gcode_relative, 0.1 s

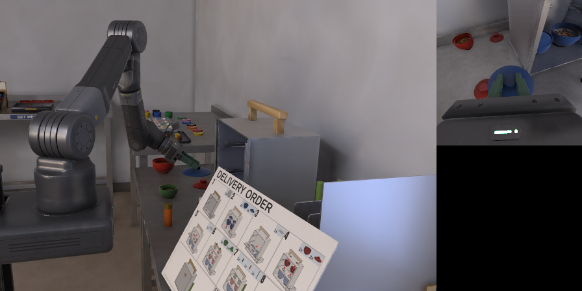R 484 369 879, 81 -22 -54, -26 -96 -1, 28. Base. Camera 167 -1004 1306, 27 93 -24, 96 -28 3

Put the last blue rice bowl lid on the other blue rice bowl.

G91 G1 X-11.1 Y-21.6 Z3.9 A0.1 B0.4 C-2.1 S0.2
